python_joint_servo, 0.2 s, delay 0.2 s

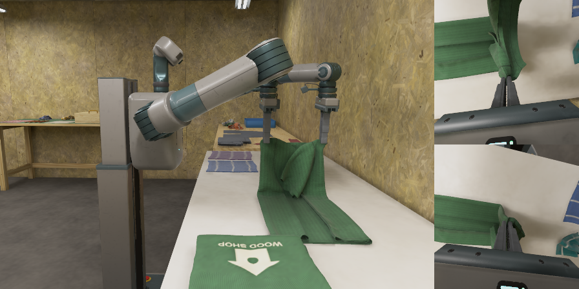R joints 118 28 -95 117 -65 83 -93, 474 -58 1029, 0 7 -100, 0 100 7, 4. L joints 114 -5 -110 52 120 -92 52, 695 -60 1030, 0 6 -100, 0 100 6, 4. Torso joints 600. Base. Camera 295 -1274 1206, -1 99 -16, 100 1 0
right.servo_j([2.054, 0.484, -1.657, 2.036, -1.129, 1.441, -1.624])
right.gripper.move(0.004)
left.servo_j([1.994, -0.083, -1.916, 0.907, 2.092, -1.602, 0.914])
left.gripper.move(0.004)
torso.move(0.600)
base.move(0.000, 0.000, 0.000)

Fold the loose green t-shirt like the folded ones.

right.servo_j([2.062, 0.678, -1.634, 2.091, -1.103, 1.491, -1.738])
right.gripper.move(0.000)
left.servo_j([1.952, -0.350, -1.914, 0.487, 2.075, -1.744, 0.790])
left.gripper.move(0.000)
